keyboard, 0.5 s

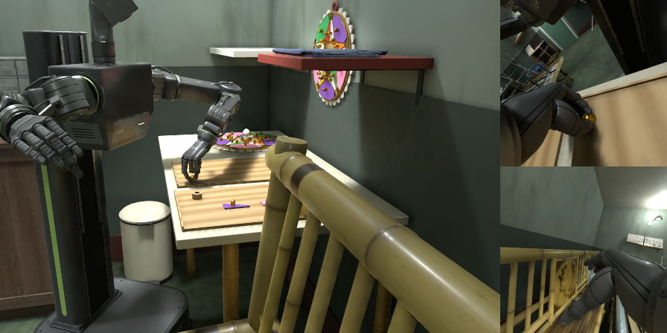R -261 179 608, 69 69 -20, 32 -54 -78, 81, tips 13 -10 103, 18 89 104, 3 90 105, -11 90 102, -24 88 86. L -180 413 1264, 0 100 0, 71 0 70, 10, tips 13 -27 105, 20 -49 105, 5 -50 105, -8 -34 54, -18 -33 48. Base. Camera 437, 0 29 96, 100 -1 0

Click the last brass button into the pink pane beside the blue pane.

L> d11 r46 w52 q9 x10
